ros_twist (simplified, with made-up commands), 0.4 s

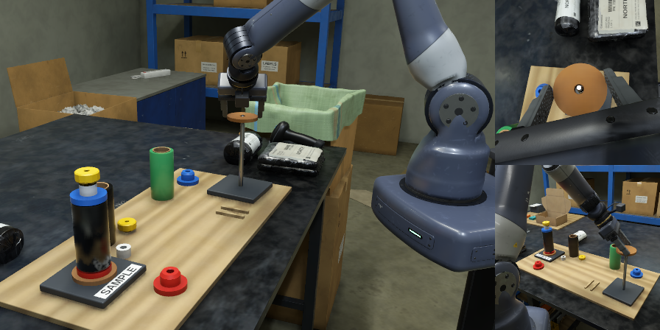R 362 -386 224, -21 -62 -76, -95 31 1, 75. Base. Camera 715 761 509, -29 -90 -33, -95 30 3

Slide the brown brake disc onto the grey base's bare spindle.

twist: {linear: {x: -0.003, y: 0.000, z: -0.082}, angular: {x: 0.00, y: 0.00, z: 0.00}}
gripper: {position: 0.065}
cmd_vel: {linear: {x: 0.000, y: 0.000}, angular: {z: 0.000}}
